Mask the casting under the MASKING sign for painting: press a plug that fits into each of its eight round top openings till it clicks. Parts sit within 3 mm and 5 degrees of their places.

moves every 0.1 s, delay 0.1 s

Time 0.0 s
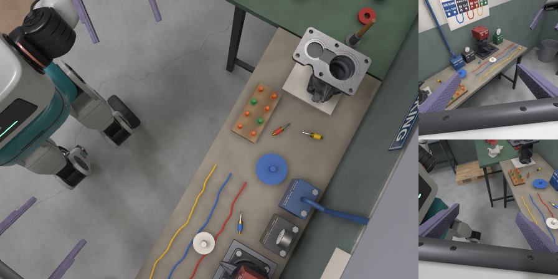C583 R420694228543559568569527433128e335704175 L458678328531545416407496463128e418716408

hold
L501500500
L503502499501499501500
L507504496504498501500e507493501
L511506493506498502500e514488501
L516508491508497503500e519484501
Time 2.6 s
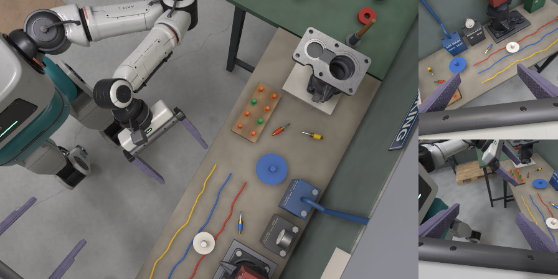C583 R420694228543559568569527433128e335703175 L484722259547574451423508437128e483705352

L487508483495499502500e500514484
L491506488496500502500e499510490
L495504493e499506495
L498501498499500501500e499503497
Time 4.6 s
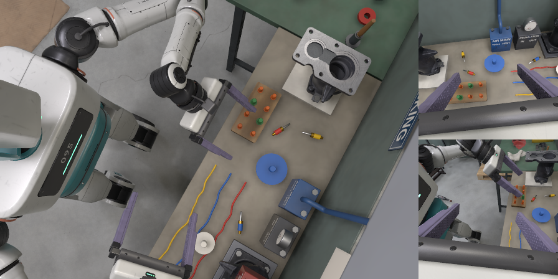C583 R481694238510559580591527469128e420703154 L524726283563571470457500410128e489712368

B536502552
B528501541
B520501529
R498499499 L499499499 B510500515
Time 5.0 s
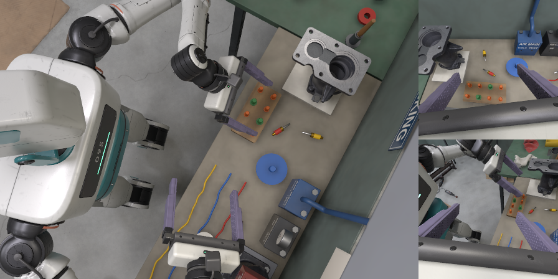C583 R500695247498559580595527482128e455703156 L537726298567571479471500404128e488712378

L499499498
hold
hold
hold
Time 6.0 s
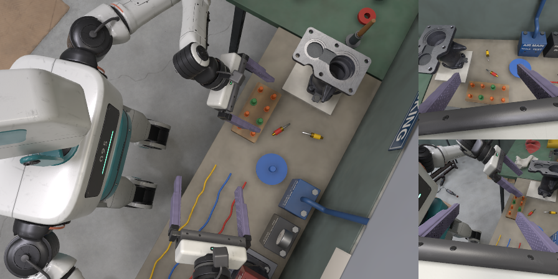C583 R501694248497559580595527484128e460703156 L537726299568571480472500404128e489712379

R502497493497510500460 L507518478501503501460
R502496490496514500460 L511524470501505501460
R502495489495516500460 L512529465500506501460
R502495489494517500462 L512531463500506501466
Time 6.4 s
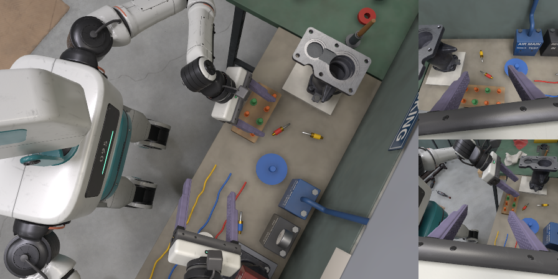C583 R502693245508563577591526469084e457700153 L541733290565572478468500405080e492716373

R502495488494517500500 L513532462501507502500
R502495487495517500500 L513532463501507502500
R502495487495517500500 L513533464500506501500
R502495488494517500500 L512534465500506501500
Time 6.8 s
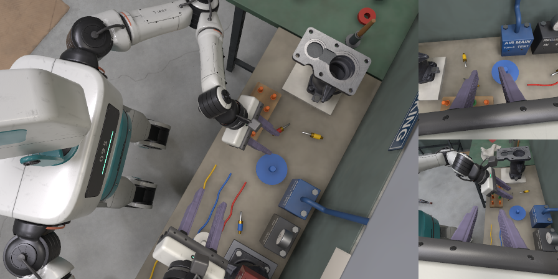C583 R503691240527569567580522445046e452694148 L546747274561575473459500409046e496724362

R502495488494517500500 L511535468500506501500
R502495487495517500500 L509533473500506501500
R502495487495517500500 L506526483500504501500
R502495488494517501500 L503518492500502500500
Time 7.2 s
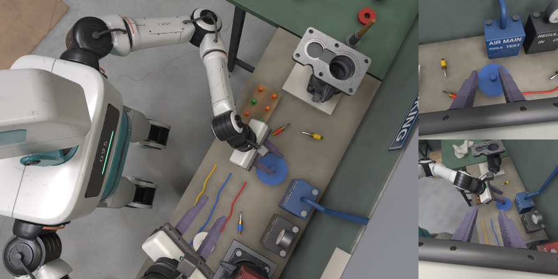C583 R504689234543574552563517424046e450687147 L551762260557576468451500413046e497730353

R501495489494517501500 L501509498
R501494488494517500500 L500502500500501500500
R501495487494517500500
R501495487494517500500
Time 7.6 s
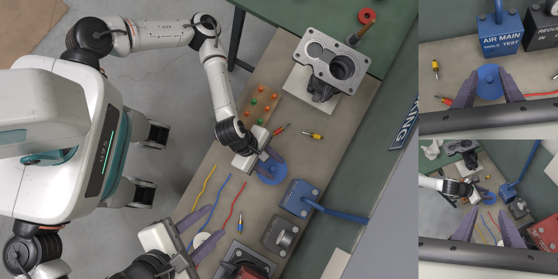C583 R504686229553578532541510409046e451678149 L552767258556576467449500414046e496731352

R502495488495516500500 L501500501
R501495489495515500500e500478508
R501497491496512500500e496479506
R500498495497507500500e496486503
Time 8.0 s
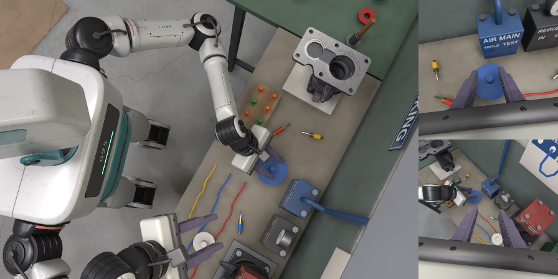C583 R505684223559580512517502401046e452670153 L552767258556576467449500414046e496731352

R500499498499503500500e498493502
hold
hold
L500504500
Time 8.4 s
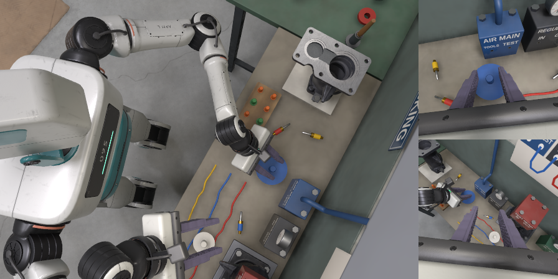C583 R505684222560580506510500401046e451666154 L552767258556576467449500414046e496731352

L500509500
L500515500
L500518500
L500515500
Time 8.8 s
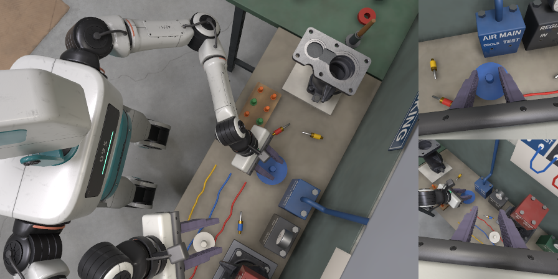C583 R505684222560580506510500401046e451666154 L552771258556576467449500414046e495733352

L500510500
L500505500
hold
L500500500
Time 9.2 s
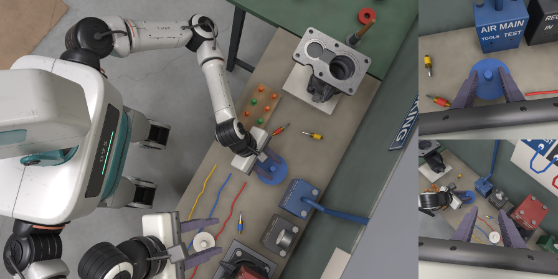C583 R505684222560580506510500401046e451666154 L552775258556576467449500414046e494735352

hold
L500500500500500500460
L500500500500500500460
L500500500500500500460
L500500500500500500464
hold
